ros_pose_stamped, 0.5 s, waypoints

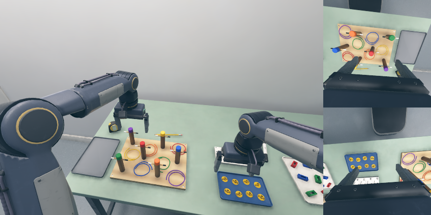R 400 -198 1009, 0 0 -100, 0 100 0, 110. L 516 205 1050, 0 0 -100, 0 100 0, 110. Base. Head 8 37. Camera 60 12 1519, 79 12 -60, 14 -99 0
right_pose: {position: {x: 0.3998, y: -0.1979, z: 1.0088}, orientation: {x: 0.000, y: -1.000, z: 0.000, w: 0.001}}
right_gripper: {position: 0.1100}
left_pose: {position: {x: 0.5163, y: 0.2047, z: 1.0496}, orientation: {x: 0.000, y: -1.000, z: 0.000, w: 0.001}}
left_gripper: {position: 0.1100}
base: {forward: 0.0000, left: 0.0000, turn_left: 0.000}
head: {pan: 0.145, tilt: 0.639}

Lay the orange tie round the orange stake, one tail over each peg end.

right_pose: {position: {x: 0.3993, y: -0.1986, z: 1.0089}, orientation: {x: 0.000, y: -1.000, z: 0.000, w: 0.002}}
left_pose: {position: {x: 0.5159, y: 0.2038, z: 1.0501}, orientation: {x: 0.000, y: -1.000, z: 0.000, w: 0.001}}
base: {forward: 0.0649, left: -0.0292, turn_left: -0.007}
